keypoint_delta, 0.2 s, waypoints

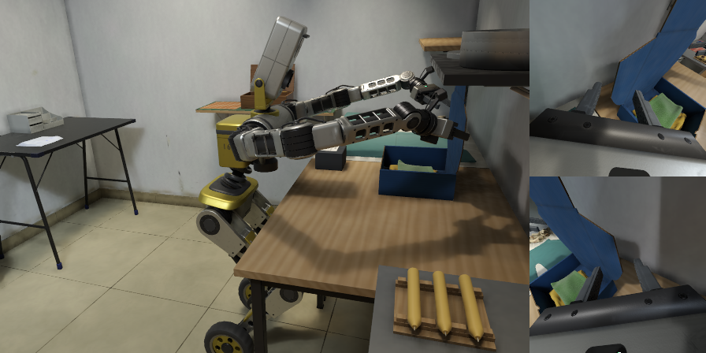R 530 305 1135, 83 36 42, 46 -2 -89, 56. L 681 305 1587, 41 36 -84, -90 1 -44, 56. Base. Camera 1307, -1 34 94, 100 4 0

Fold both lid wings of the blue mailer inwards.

R510497499503493502502496501 L509498493503494500502495502 B500500500
